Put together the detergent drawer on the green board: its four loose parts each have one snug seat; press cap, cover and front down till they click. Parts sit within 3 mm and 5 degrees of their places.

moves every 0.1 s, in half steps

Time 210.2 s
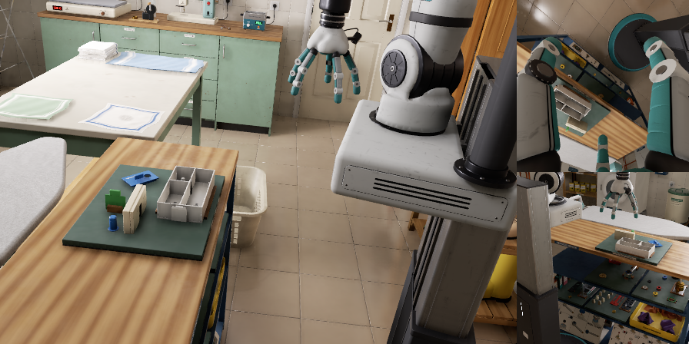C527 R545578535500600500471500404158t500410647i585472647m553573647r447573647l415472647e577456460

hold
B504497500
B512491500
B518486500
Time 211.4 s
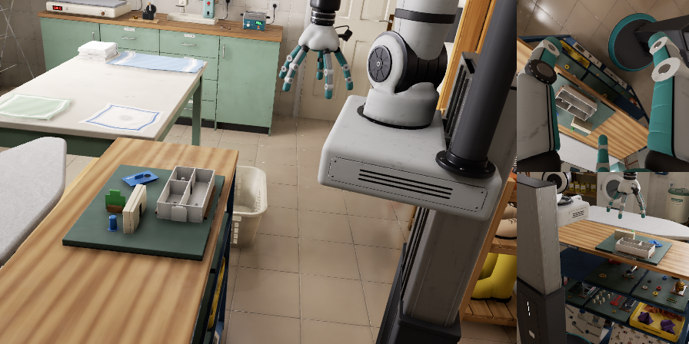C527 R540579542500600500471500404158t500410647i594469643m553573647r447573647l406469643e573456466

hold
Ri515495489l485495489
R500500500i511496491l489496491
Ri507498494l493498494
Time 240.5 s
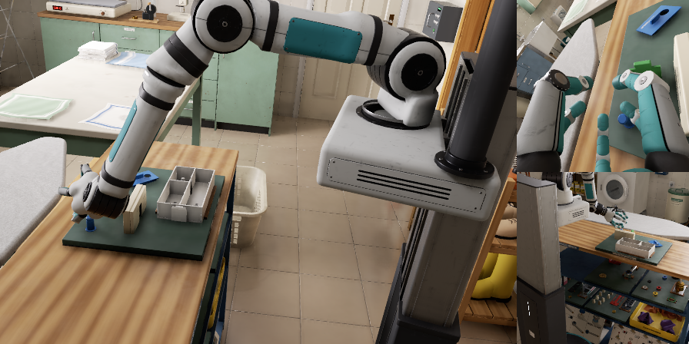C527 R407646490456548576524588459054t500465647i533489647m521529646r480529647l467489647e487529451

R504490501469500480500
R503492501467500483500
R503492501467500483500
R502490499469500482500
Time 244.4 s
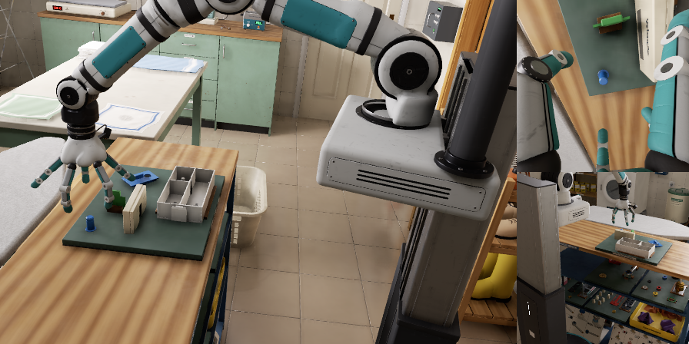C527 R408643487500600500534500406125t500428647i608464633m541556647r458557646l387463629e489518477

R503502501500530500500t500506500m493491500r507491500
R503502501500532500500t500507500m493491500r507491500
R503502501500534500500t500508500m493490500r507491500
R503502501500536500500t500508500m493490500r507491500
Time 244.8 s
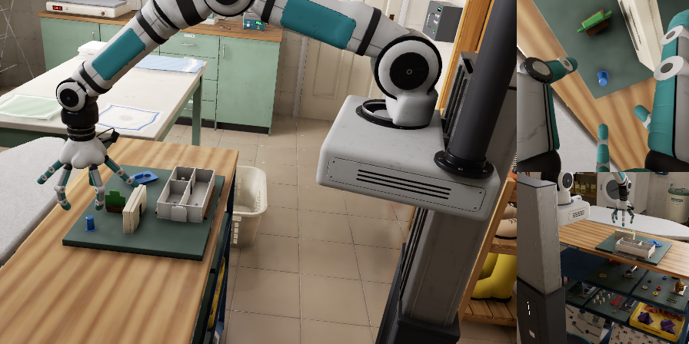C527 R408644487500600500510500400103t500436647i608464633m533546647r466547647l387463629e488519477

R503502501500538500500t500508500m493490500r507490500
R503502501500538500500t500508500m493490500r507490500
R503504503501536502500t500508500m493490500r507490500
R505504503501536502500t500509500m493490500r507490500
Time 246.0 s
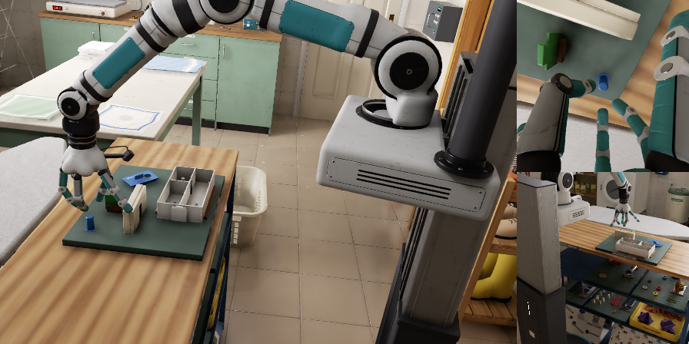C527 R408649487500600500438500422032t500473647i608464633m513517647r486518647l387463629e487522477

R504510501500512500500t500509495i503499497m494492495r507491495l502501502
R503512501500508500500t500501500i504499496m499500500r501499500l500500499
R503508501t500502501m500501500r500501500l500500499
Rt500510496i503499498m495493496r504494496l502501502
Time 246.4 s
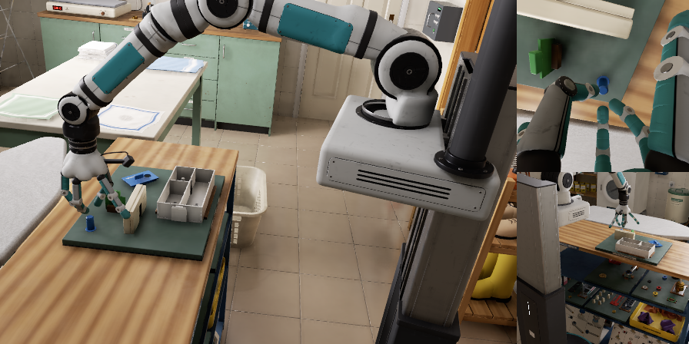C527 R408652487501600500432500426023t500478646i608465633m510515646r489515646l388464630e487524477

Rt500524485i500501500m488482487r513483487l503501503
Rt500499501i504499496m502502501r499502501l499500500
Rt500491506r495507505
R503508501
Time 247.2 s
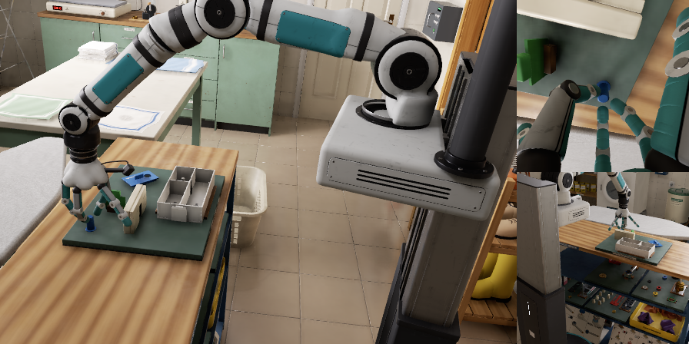C527 R408658487501600500432500426020t500482647i612464629m511515647r489515647l387464629e486530478

Rt500506500m497496500r503495500
Rt500501500m498498500r503496500
R503498501t500502499m499499499r501498499
Rt500506496i497501503m497496497r503496496l502500502
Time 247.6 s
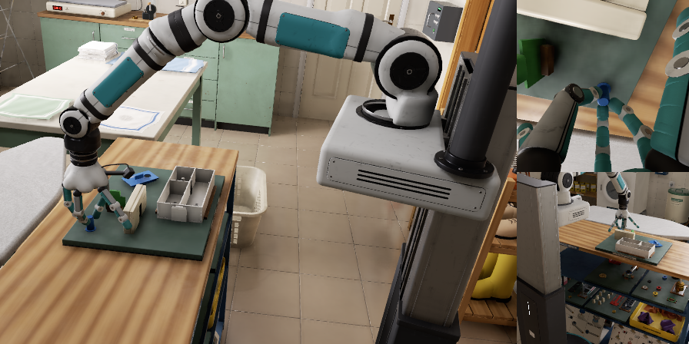C527 R408659487500600500432500426015t500484648i612464629m510513647r491512648l387464629e486531478

Rt500509495i494502505m496495496r504495495l506502505
Rt500506496m497496497r503497497l507502506
Rt500505497i494502505l506502505
Ri494502505l506502505
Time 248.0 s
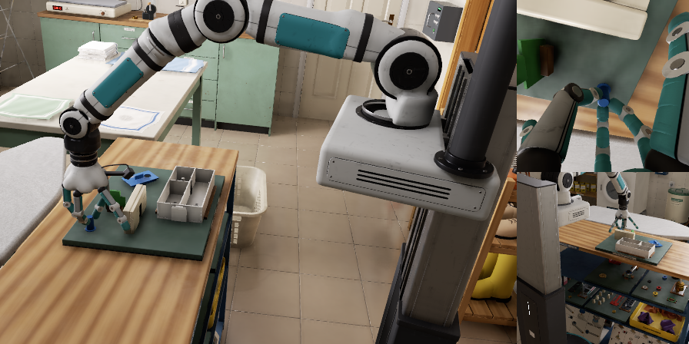C527 R408660487500600500432500426014t500486646i607466634m509513646r491512646l393465634e486531478

R503484501i494502505m498496498l506502505
R505458503i494502504l506502504
R512432513501496502500i494502504l503501502
R524412528500488500500
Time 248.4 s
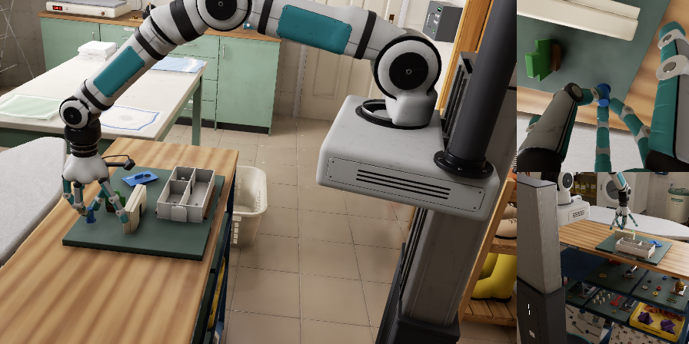C527 R409652488500600500433500426014t500486646i600468639m510513646r491512646l400468640e487523478

R538416549500480500500i494502503r503496498l503501501
R553440569500470500500i495501503l503501502
R564466585499464498500t500506497i495501503m497495497r503495497l505501503
R570484589499460498500t500507497i495501502m496494497r504495497l506502503
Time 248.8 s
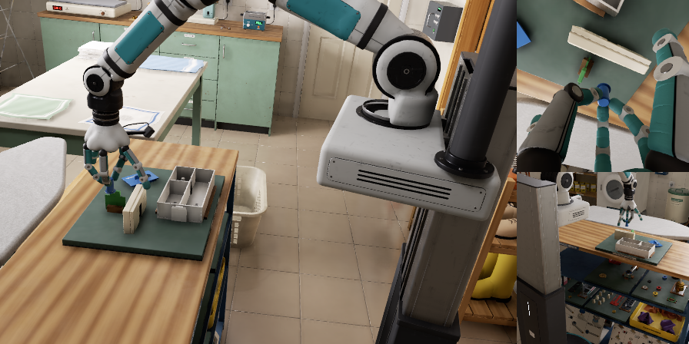C527 R420638503500600500451500413014t500486646i594469643m510513646r491512646l403468641e494507485

R570494589500460500500i496501502l505501502
R571498591500460500500l504501502
R572500590500460500500t500507496i498501501l504501502
R572498590502460499500
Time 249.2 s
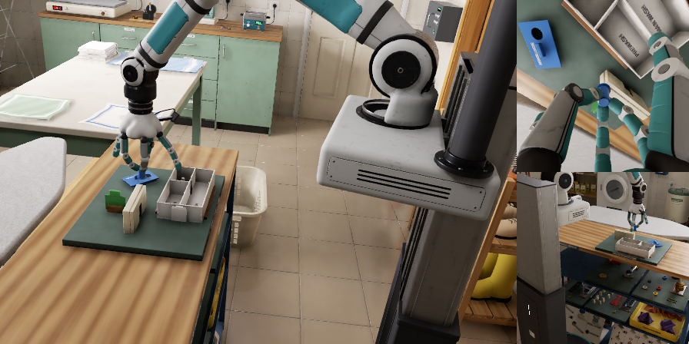C527 R435638523499600499480499402014t500486647i590470645m509513646r491512646l408470644e501501496

R570500589502460499500
R569502587500460500500
R566514582500462500500
R559532574502466499500
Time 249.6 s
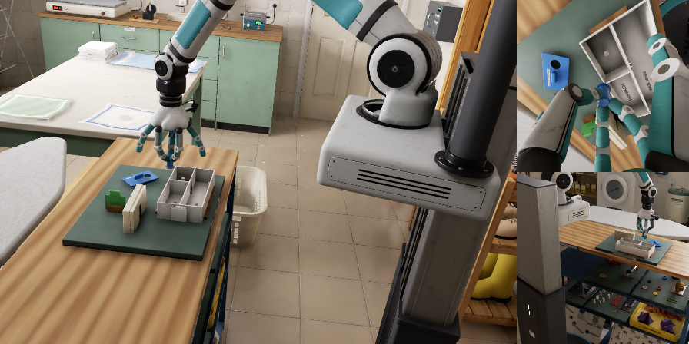C527 R450639542499600499510499401014t500486646i589471645m510513646r491512646l411471645e508500507

R544544553502474499500
R522546529502486499500
R509536510
R504516501
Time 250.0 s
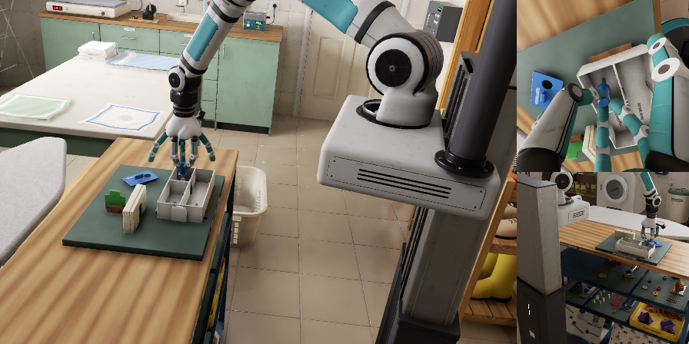C527 R455649550500600500523500403014t500486646i589471645m510513646r491512646l411471645e508506513

hold
hold
hold
hold
hold
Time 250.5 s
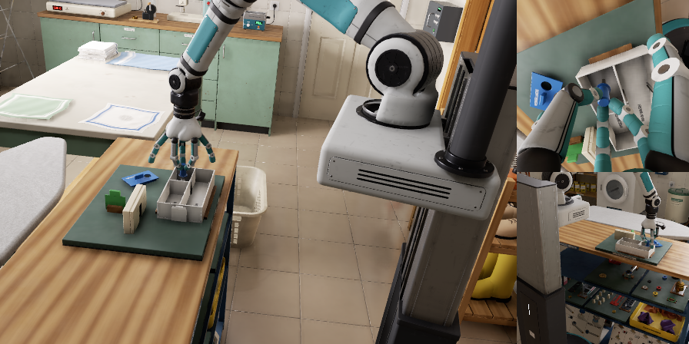C527 R456649550500600500522500403014t500486646i589471645m510513646r491512646l411471645e507506513

R499498498
hold
hold
hold
R504502499
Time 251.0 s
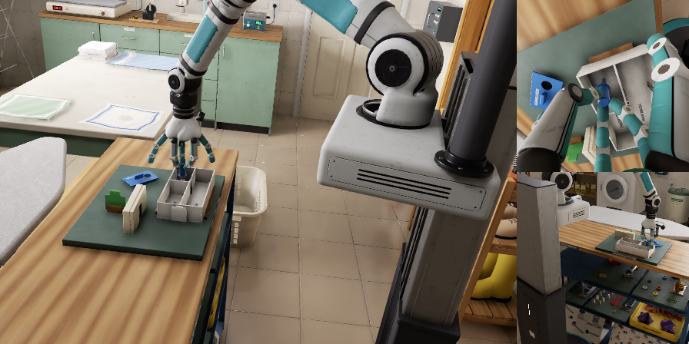C527 R455649550500600500522500403014t500486646i589471645m510513646r491512646l411471645e507507513

R503508497
R503512497
R502512499
R502512499
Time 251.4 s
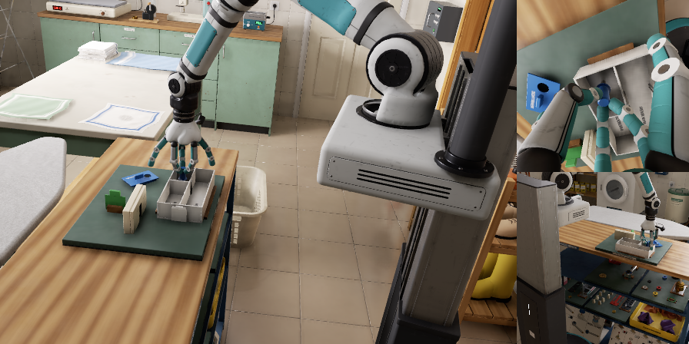C527 R455652550500600500522500403014t500486646i589471645m510513646r491512646l411471645e507508513

R502512499
R502508499
hold
hold
hold
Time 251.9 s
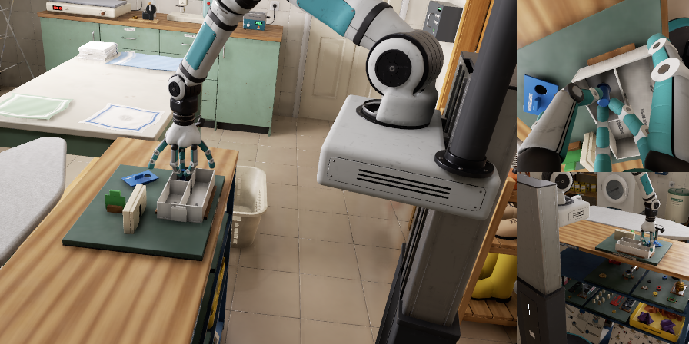C527 R455654550500600500522500403014t500486646i589471645m510513646r491512646l411471645e506510514

R502506499t500515491i504499498m491487491r509489492l496499498
R502514499t500516491r509488492
R502510499t500505497i501500500m497496497r503496497l499500500
Rt500499500i498501501m501501500r499501500l502501501
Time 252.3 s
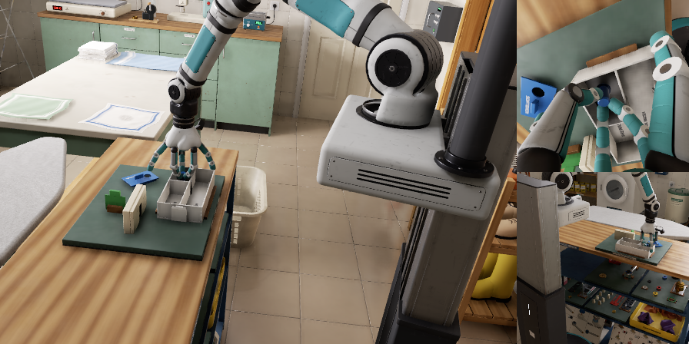C527 R455656550500600500522500403013t500486646i592470644m509513646r492512646l408470644e506512514

Rt500499500
R502498499t500499500m501501500r499501500
Rt500499500m501501500r499501500
Rt500498500m501502500r499502500
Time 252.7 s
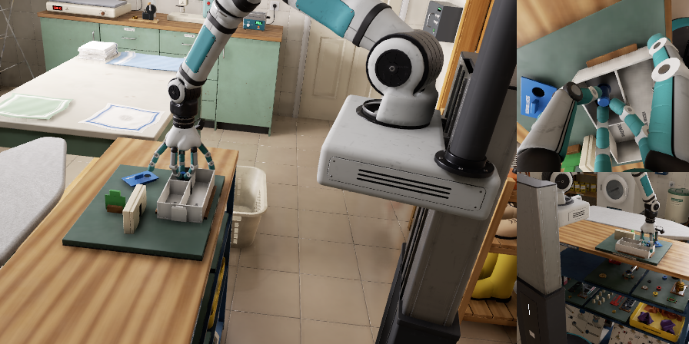C527 R455656550500600500522500403018t500484647i589471645m511514646r490513646l410471645e506512514

Rm501501500
Rt500502500i523492484m499499500r501499500l477492484
R502496499t500505500m497497500r502497500
R502492499i520493486
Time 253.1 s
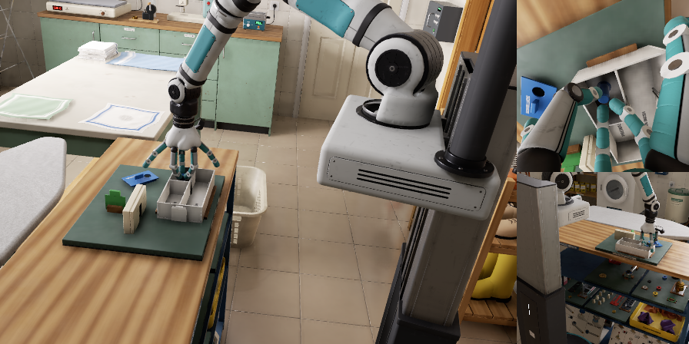C527 R455656550500600500522500403015t500486647i608465633m510514647r491513646l392465633e506511514

R502490499t500505500m497496500r503496500
R502490499m497496500r503496500
R502488499m497496500
Rt500507496i499500501m497495497r504495497l500501500
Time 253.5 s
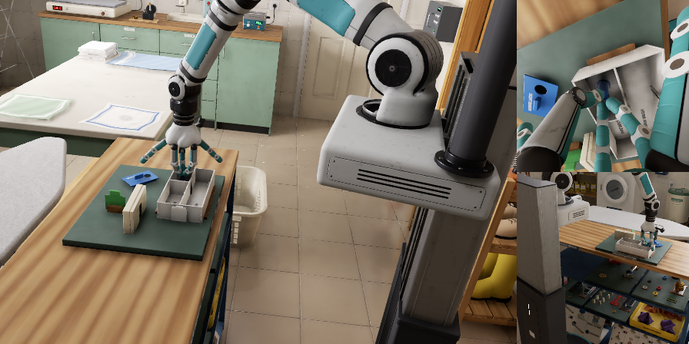C527 R455654550500600500522500403006t500490647i613463629m507510647r493509647l388463629e506510514

R502504499t500519487i496501503m490486489r510486489l504502504
R502516499t500499500i500501500m499499500r501500500l499500500
R503520501t500495503i501500499
R503520501
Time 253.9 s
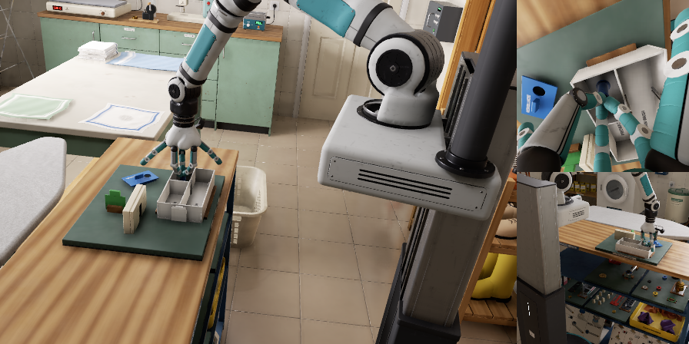C527 R455655549500600500522500403001t500494644i612464630m506506644r493507646l388464630e506511514

R503522501
Rt500495503m499503503
Rm499504504
Rt500494504
R500520500t500493504m500505504
R496502501500498500500t500493504m500506504
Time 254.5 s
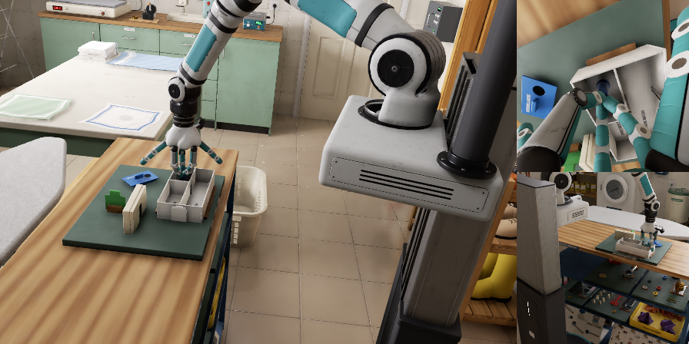C527 R455655549500600500522500403002t500492646i613463629m506505645r493508647l387464629e505512514

R485484505500492500500t500490504m501509504r500501499
R456468507500478500500t500493501m503512504r498504500
R429462508500466500500t500494499m504509500r496507500
R414474508500458500500m504503498
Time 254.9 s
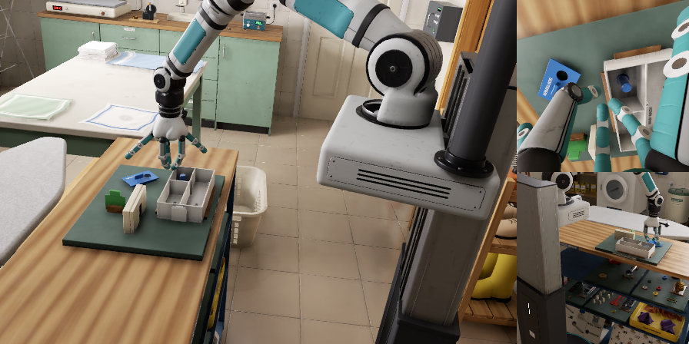C527 R443649551500600500541500409019t500482648i613463629m509516649r491513647l387463629e504513512

R409490512500454500500
R409504512501456502500t500500499r499502500
R419516511501462502500
R447524506501474502500
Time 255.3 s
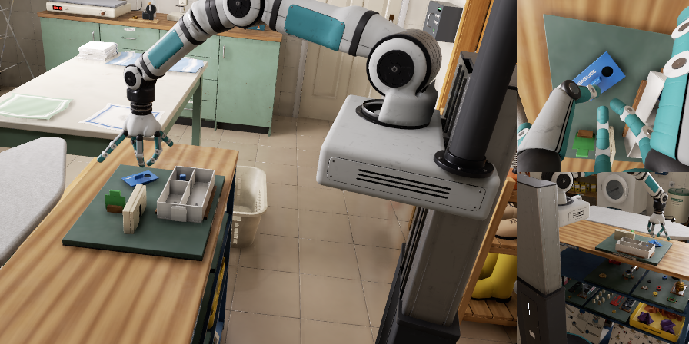C527 R424652553501600500567500426022t500481647i613463629m511516647r489515647l387463629e497529511

R474526504501486502500
R492516502501494502500
R500504500
hold
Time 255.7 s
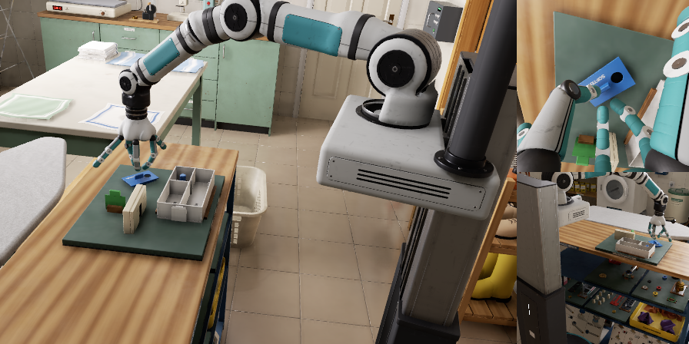C527 R422655554500600500570500429022t500481646i613463629m511516647r489515647l387463629e496536511

hold
R504518499
R504534499498502501500t500502500m499498500r501498500
R504536499t500505500m497495500r503496500
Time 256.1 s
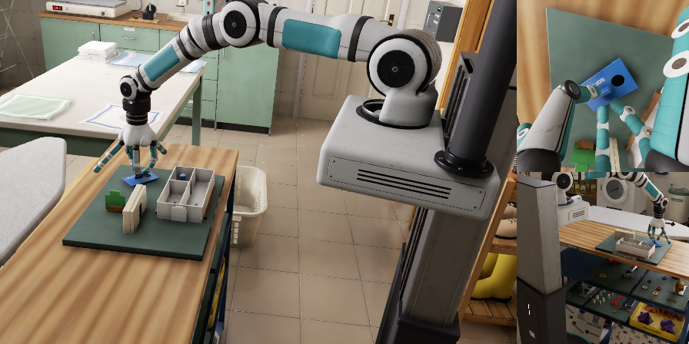C527 R422660554500600499570500428020t500482647i613463629m511515647r489515647l387463629e496540511

R503528501
R504514501t500505500m496495499r503496500
R504504499t500505500m496495499r503495500
Rt500505500m496495500r503495500
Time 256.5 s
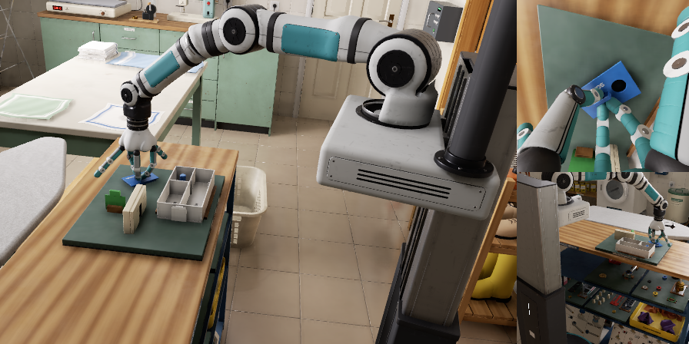C527 R422663554500600499570500428009t500488647i613463629m507510647r492510647l387463629e496543511

Rm499499500r503495500
Rt500507496i499500501m496495496r504494496l501500500
Rt500521485i495501504m488484486r512484486l504501503
Rt500532473i494502505m482475476r518475476l506502505
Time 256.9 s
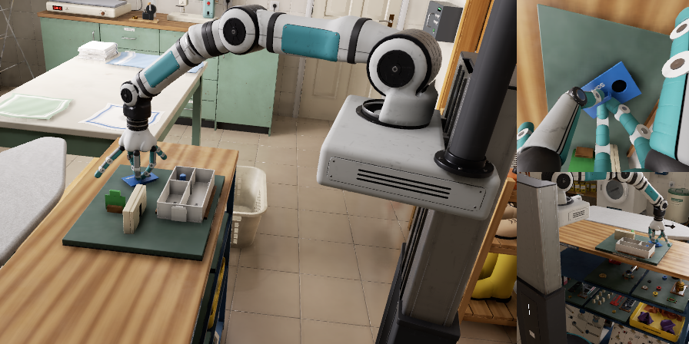C527 R422663554500600499570500428004t500490646i611464631m506509646r494509647l390464631e496543511

Rt500534469i494502505m481473473r520473472l506502505
Rt500533471i494502505m481473474r519474474l506502505
Ri494502505l506502505
Rt500532472i494502505r519473474l506502504
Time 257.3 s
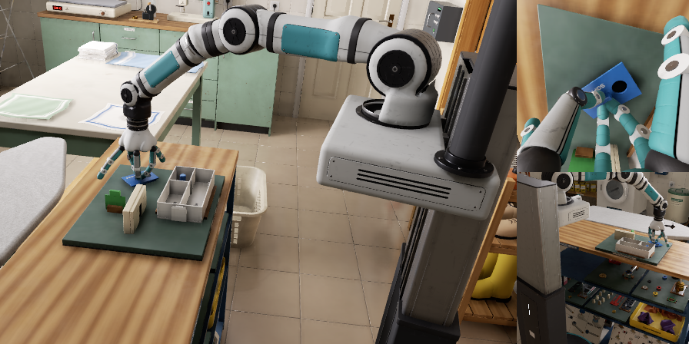C527 R422663554500600499570500428003t500491645i604466637m506509646r494509646l396466637e496543511

Ri494502504l506502504
R502482499500502500500i494502504l506502504
R504458499500504500500i494502504l507502504
R512436498500516500500i494502504l507502504
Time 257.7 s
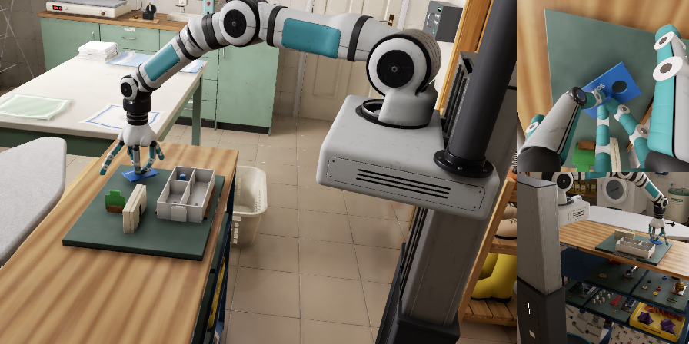C527 R422657554500600500567500426003t500491645i597468641m506509646r494509646l404469641e496539511

R522422497500538500500l507502504
R530432497500558500500m482473474l506502503
R537460497500570500500
R539482496500574500500
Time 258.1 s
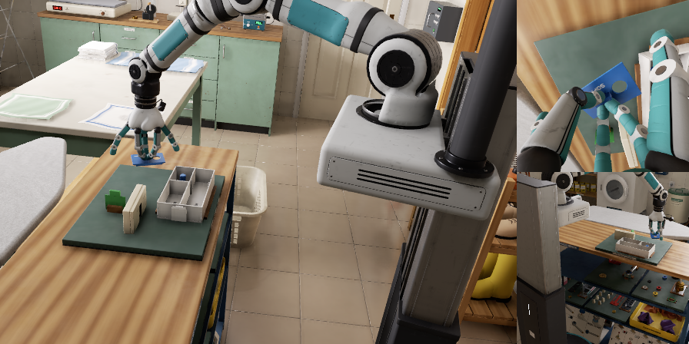C527 R429645553499600500528500404003t500491645i593470644m506509646r494509646l410471645e499522511

R538492494500576500500
R538498494498576501500
R538498494498574501500
R539498496500574500500
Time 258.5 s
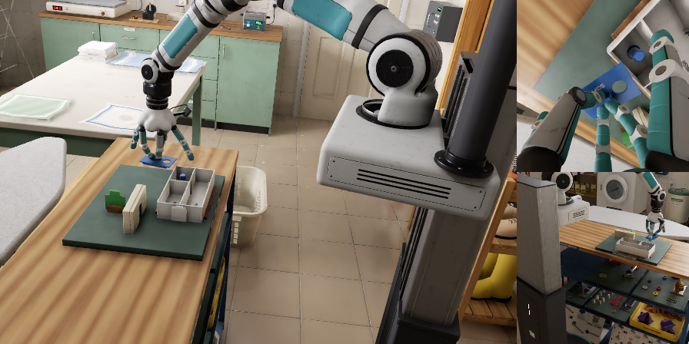C527 R437645552498600500470500405003t500491645i593470644m506509646r494509646l411471645e502515511

R539498496500576500500
R540498494498576501500
R538498494499576503500
R539498496499576503500
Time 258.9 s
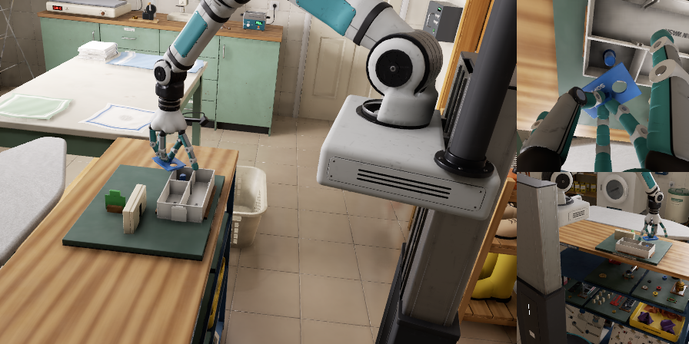C527 R445645551497600501422498437003t500491645i593470644m506509646r494509646l411471645e505509511

R540498494498574501500
R538500494498574501500
R537504497498574501500
R532508496498564501500
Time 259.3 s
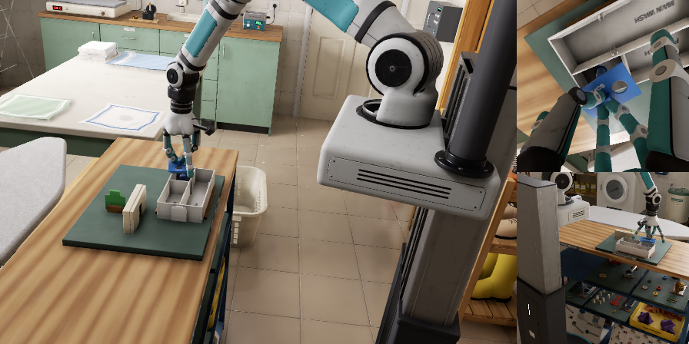C527 R453646550497600501401497489003t500491645i593470644m506509646r494509646l411471645e508505512

R524516497498544501500
R514516498500524500500
Rt500531473i501500499m482472474r519473473
R502498499500502500500
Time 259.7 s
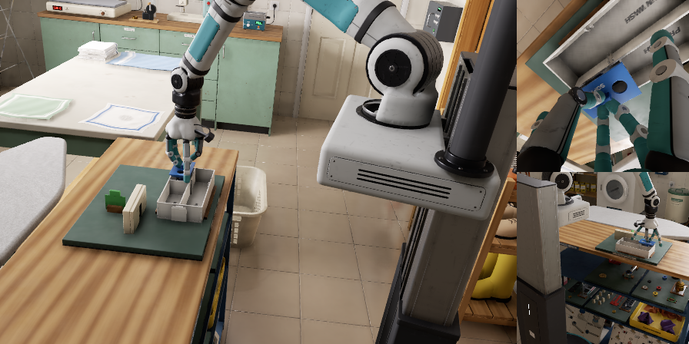C527 R456649550497600501400497505003t500491645i593470644m506508646r494509646l411471645e508505513

hold
R502498499i498501501
R502500499501500502500
R502504499499500504500
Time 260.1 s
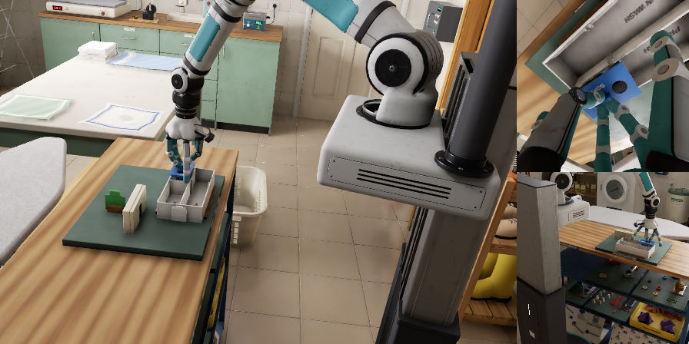C527 R455649550496600501400496505003t500491645i592470644m506508646r494508646l411471645e508505513

R503506501
R503508501
R502510499
R502510499
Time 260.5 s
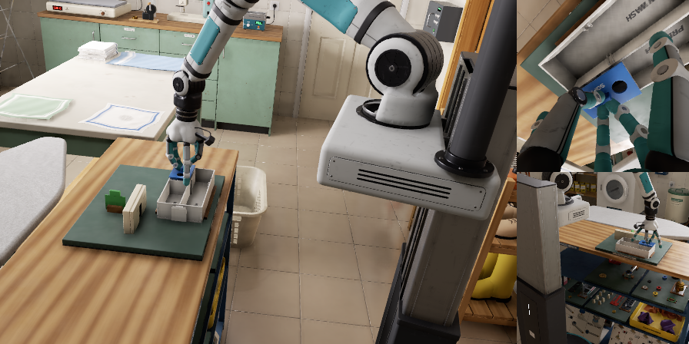C527 R455651550495600501400495505003t500491645i592470644m506508646r494508646l411471645e508506514

R502508499
hold
hold
hold
R502506499
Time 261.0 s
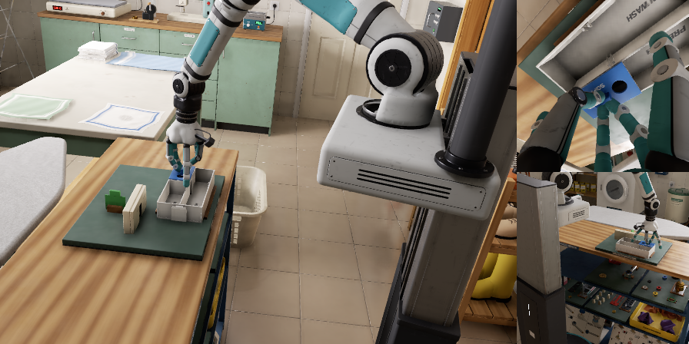C527 R455652550495600501400495505003t500491645i592470644m506508646r495508646l411471645e508507514

R502512499
R502518499
R502524499
R502524499t500532471i499500500m481474474r518474474
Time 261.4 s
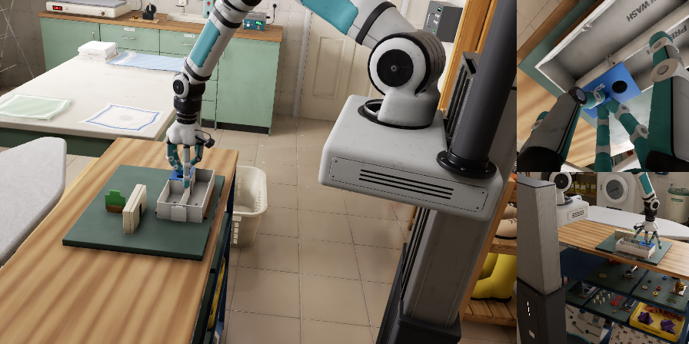C527 R455653550495600501400495505003t500491645i592470644m506508646r495508646l411471645e507508514

R502522499
R502514499
R504506499t500532472i498500501
R504496499
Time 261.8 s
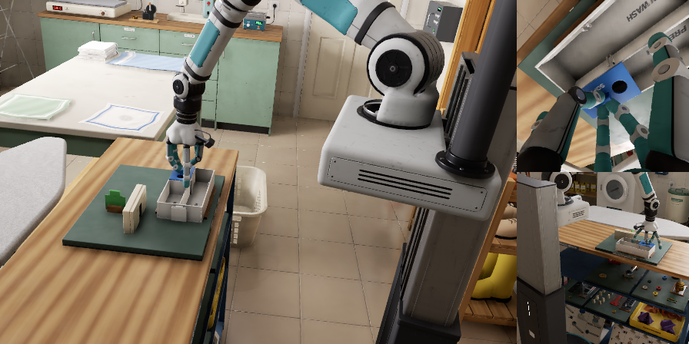C527 R455653550495600501400495505003t500491645i590471645m506508646r494508646l411471645e507508514

R502490499
R502490499
hold
R503492501
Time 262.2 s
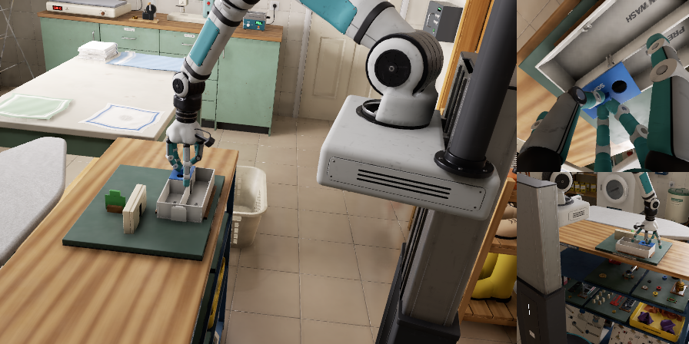C527 R455652550495600501400495505003t500491645i589471645m506508646r494508646l411471645e508507514

R503494501
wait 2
R503500501
R501504502t500526480m485479482r515479482
Rt500509494m495492495r505492495
